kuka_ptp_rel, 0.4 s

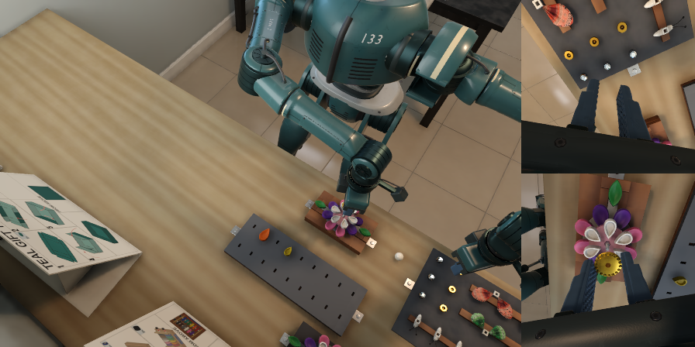R joints 95 -22 -99 67 -81 82 -24, 358 204 123, 1 0 -100, 93 38 0, 29. L joints 75 91 -72 106 91 -92 -114, 359 481 154, 1 -1 -100, 78 -63 1, 22. Torso joints 370. Base. Camera 806 255 962, -40 -29 -87, -59 81 1

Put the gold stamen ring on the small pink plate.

R: PTP_REL {A1 -0.89, A2 -0.10, A3 -0.84, A4 -0.06, A5 -0.55, A6 -0.78, A7 0.06}
R: GRIP(25.7)
